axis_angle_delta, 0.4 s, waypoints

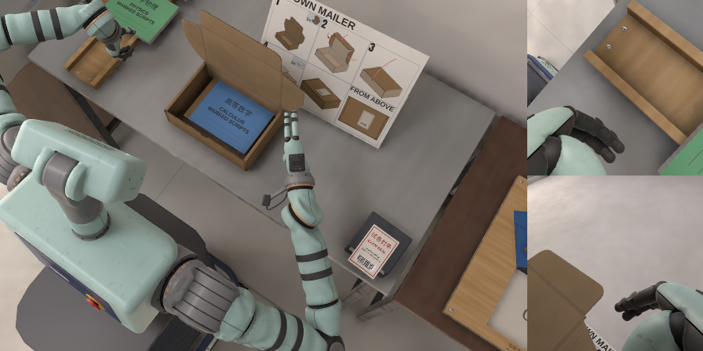R 484 -154 237, 67 53 -53, 42 32 85, 81, tips 13 -10 103, 18 89 104, 3 90 105. L 516 388 114, 76 0 -65, 65 1 76, 36, tips 13 -15 104, 18 -63 105, 3 -64 105. Base. Camera 51 -390 1318, 27 20 -94, 57 -82 -1

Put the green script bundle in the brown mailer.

right position: 0.0 0.0 0.0; index: 0.0 0.0 0.0
left position: 3.4 10.3 -3.6; rotation: 0.04 -0.98 0.17 5.5; gripper: 3.6; thumb: 0.0 0.1 0.0; index: 0.0 -0.1 0.0; middle: 0.0 0.0 0.0
base: 0.0 0.0 0.0
